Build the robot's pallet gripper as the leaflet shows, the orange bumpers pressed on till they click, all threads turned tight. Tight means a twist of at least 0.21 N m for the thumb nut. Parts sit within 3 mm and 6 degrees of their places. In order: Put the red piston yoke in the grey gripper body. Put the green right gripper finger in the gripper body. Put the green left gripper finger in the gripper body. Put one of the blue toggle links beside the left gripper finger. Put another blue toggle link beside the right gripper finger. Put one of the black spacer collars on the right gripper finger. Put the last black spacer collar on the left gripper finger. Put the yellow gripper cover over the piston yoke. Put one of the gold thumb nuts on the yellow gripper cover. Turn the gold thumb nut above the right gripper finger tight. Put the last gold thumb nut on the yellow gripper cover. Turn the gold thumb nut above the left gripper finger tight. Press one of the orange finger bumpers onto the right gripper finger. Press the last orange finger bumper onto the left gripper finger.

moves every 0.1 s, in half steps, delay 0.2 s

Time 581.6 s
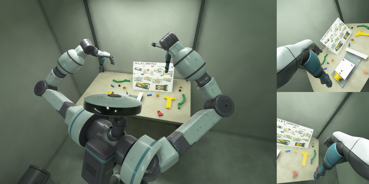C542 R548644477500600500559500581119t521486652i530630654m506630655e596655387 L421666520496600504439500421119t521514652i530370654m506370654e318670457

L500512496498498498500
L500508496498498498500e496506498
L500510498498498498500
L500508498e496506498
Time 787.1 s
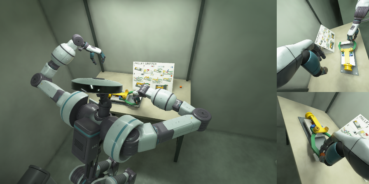C542 R482749492500600500459500591010t521542653i534573654m508574654e584698398 L397672549500600500405500469036t522471653i534414655m509413655e293674487

Rt501521493
hold
hold
R500508500
R500514500
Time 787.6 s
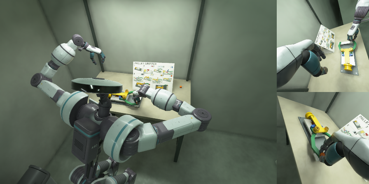C542 R482749492500600500459500591010t521543653i534573654m508574654e584698398 L397672549500600500405500469036t522471653i534414655m509413655e293674487

R502520500
R502524500
R502526500t503522492i498489496
R502528500
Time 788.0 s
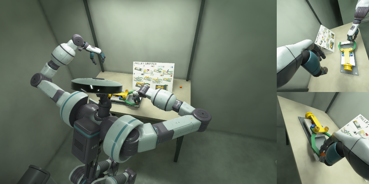C542 R482749492500600500459500591010t521542653i534573654m508573654e584698398 L397671549500600500405500469036t522471653i534414655m509413655e293674487

hold
hold
R502518500e500498502
R502510500
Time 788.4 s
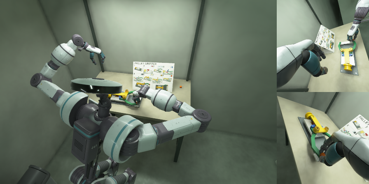C542 R482749492500600501459499591010t521542653i534572654m508573653e584699397 L397672549500600500405500469036t522471653i534414655m509413655e293674487

R502500500
R502494498
R502492500
hold
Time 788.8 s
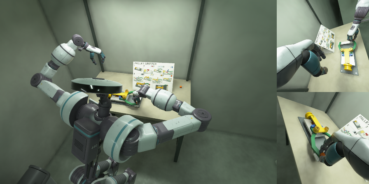C542 R482749492500600500459500591010t521542653i534573654m508573654e584698398 L397672549500600500405500469036t522471653i534414655m509413655e293674487

hold
hold
hold
R502502500
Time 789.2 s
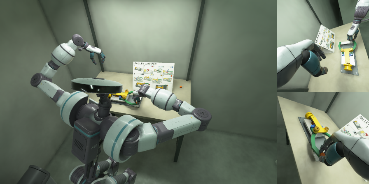C542 R482748492500600500459500591010t521543653i534573654m508574654e584697398 L397672549500600500405500469036t522471653i534414655m509413655e293674487

R502504500
R502504500
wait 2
Rt502516495i498491497m500492497
Rt501506499i499497499m500497499
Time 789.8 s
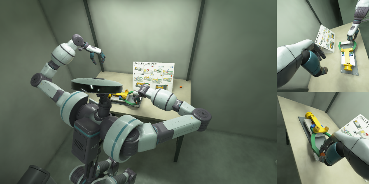C542 R482749492500600500459500591012t521542653i534574655m508574654e584698398 L397672549500600500405500469036t522471653i534414655m509413655e293674487

Rt500499500i500501500m500501500
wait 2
Rt500499500i500501500m500501500
Rt500497500i500503500m500503500
Rt500493500i500507500m500507500
Ri499508500m500507500
Rm500503500
Ri499502500
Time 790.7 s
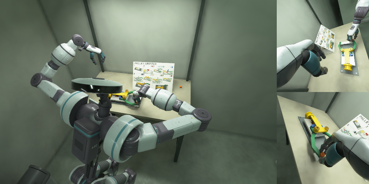C542 R482749492500600500459500591024t521536653i534580655m508581654e584697398 L397672549500600500405500469036t522471653i534414655m509413655e293674487

Ri500499500
Rm501500500
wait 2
R500482500t500497500i500503500m500503500
R504466502
R523458514500504500500i500502500
